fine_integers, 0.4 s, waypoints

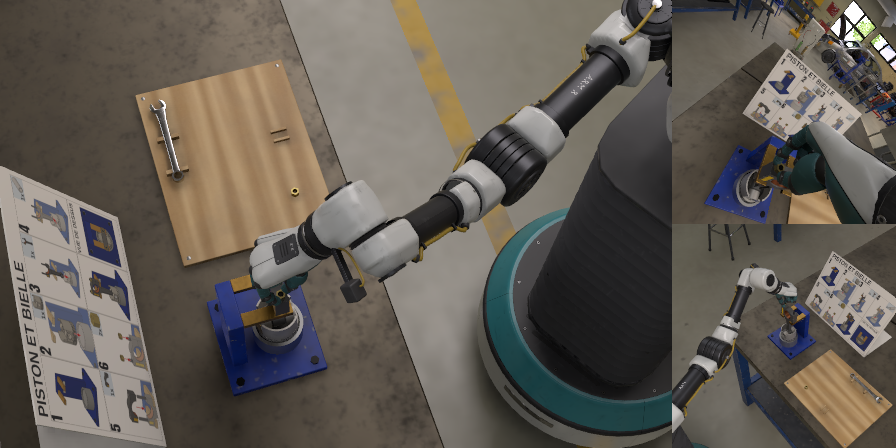R 729 -324 231, 0 0 -100, 81 -59 0, 0, tips 7 36 125, 23 53 125, 7 45 70, -10 40 63, -22 40 57. Base. Camera 1172 132 1751, -34 -28 -90, -67 74 3
72901,-32414,23117,-27954,-14285,5,0,737,3641,12456,2309,5342,12531,669,4512,7016,-975,4041,6286,-2169,3969,5673,0,0,0

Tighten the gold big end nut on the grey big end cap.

72891,-32385,23095,-27953,-14280,17,0,1804,4414,12168,1777,4746,12250,669,4504,6929,-980,4047,6219,-2148,3966,5681,0,-2,-2
